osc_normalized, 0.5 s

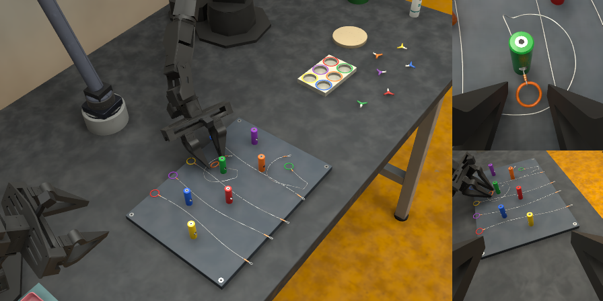R 306 -329 193, 30 76 -58, 91 -40 -6, 66. L 303 -7 12, 52 -27 -81, -46 -89 0, 30. Camera 759 -598 819, -40 56 -72, 85 52 -7

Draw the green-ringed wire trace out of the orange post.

[0.000, 0.000, 0.000, 0.000, 0.000, 0.000, -1.00, 0.008, 0.001, -0.002, -0.009, -0.010, 0.007, 0.74]
